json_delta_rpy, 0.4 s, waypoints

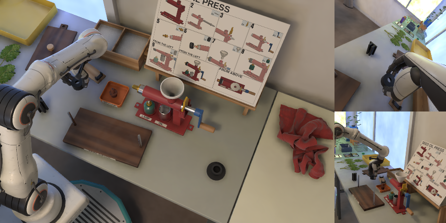R 503 241 63, -2 -9 -100, -30 95 -8, 44, tips 21 35 176, 34 101 178, 8 100 177, -14 60 80, -31 60 73. Base. Camera 127 -540 1307, 36 29 -89, 62 -78 0

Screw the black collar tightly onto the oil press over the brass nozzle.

{"arm": {"position": {"x": 19.7, "y": -44.3, "z": 33.0}, "rotation": {"roll": -23.9, "pitch": 4.6, "yaw": 8.2}, "grip": 0.21, "thumb": {"thumb_x": 3.9, "thumb_y": 36.8, "thumb_z": -11.9}, "index": {"index_x": -2.5, "index_y": -20.6, "index_z": -5.1}, "middle": {"middle_x": -0.4, "middle_y": -16.4, "middle_z": -5.4}, "ring": {"ring_x": -0.3, "ring_y": 0.4, "ring_z": -0.4}, "little": {"little_x": 0.5, "little_y": -0.1, "little_z": 0.0}}, "base": {"forward": 0.0, "left": 0.1, "turn_left": 0.0}}
